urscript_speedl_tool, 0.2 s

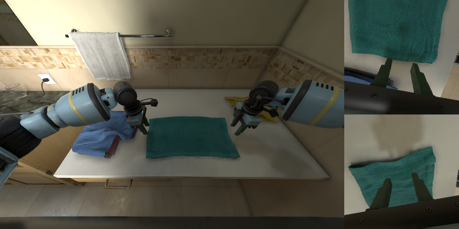R 303 440 335, -7 100 1, 0 1 -100, 41. L -126 441 338, 19 98 1, 0 1 -100, 39. Base. Head 0 46. Camera 1330, 0 72 70, 100 0 0

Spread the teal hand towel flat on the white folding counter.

speedl(in_tool([-0.001, 0.138, 0.062, 0.01, 0.08, 0.00]), a=5) # right
rq_move(159) # right
speedl(in_tool([0.012, 0.132, 0.061, -0.01, -0.07, 0.00]), a=5) # left
rq_move(165) # left
set_base([0.000, 0.000, 0.00])
set_head([0.00, 0.00])
